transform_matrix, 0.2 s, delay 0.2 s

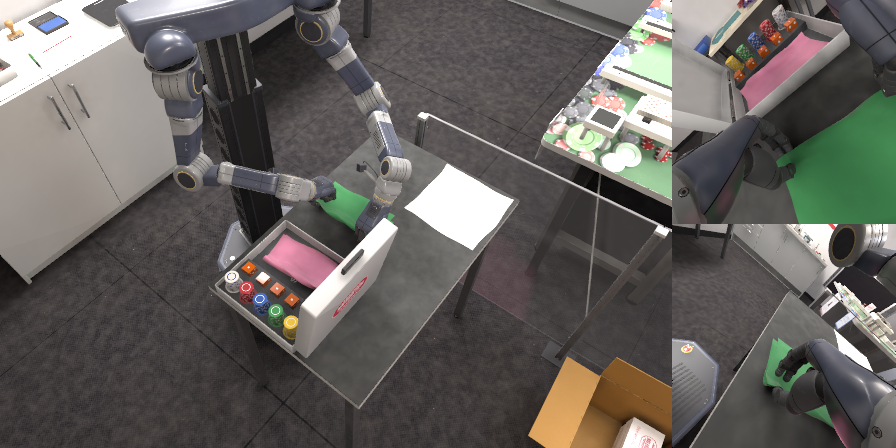R 290 52 23, -3 10 -99, -24 97 10, 15, tips 15 32 124, 24 62 125, 6 62 125, -10 40 66, -22 39 60. L 481 96 22, -2 10 -99, -24 97 10, 15, tips 15 -32 124, 24 -62 125, 6 -62 126, -10 -41 65, -22 -39 58. Base. Camera 1180 -493 1284, -50 34 -80, 58 81 -2
right matrix: -0.971 -0.236 -0.030 0.290 -0.238 0.967 0.096 0.052 0.007 0.101 -0.995 0.023; gripper: 0.015; thumb: 0.015 0.032 0.124; index: 0.024 0.062 0.125; middle: 0.006 0.062 0.125; ring: -0.010 0.040 0.066; little: -0.022 0.039 0.060
left matrix: -0.970 -0.240 -0.025 0.481 -0.241 0.965 0.100 0.096 0.000 0.103 -0.995 0.022; gripper: 0.015; thumb: 0.015 -0.032 0.124; index: 0.024 -0.062 0.125; middle: 0.006 -0.062 0.126; ring: -0.010 -0.041 0.065; little: -0.022 -0.039 0.058
base: 0.000 0.000 0.000

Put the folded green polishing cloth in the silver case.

right matrix: -0.971 -0.237 -0.025 0.291 -0.238 0.968 0.084 0.048 0.005 0.088 -0.996 0.024; gripper: 0.018; thumb: 0.015 0.030 0.124; index: 0.024 0.064 0.125; middle: 0.006 0.064 0.125; little: -0.021 0.039 0.060
left matrix: -0.970 -0.240 -0.023 0.482 -0.241 0.967 0.086 0.092 0.002 0.089 -0.996 0.023; gripper: 0.018; thumb: 0.015 -0.030 0.124; index: 0.024 -0.064 0.125; middle: 0.006 -0.064 0.126; ring: -0.010 -0.041 0.066; little: -0.021 -0.039 0.060
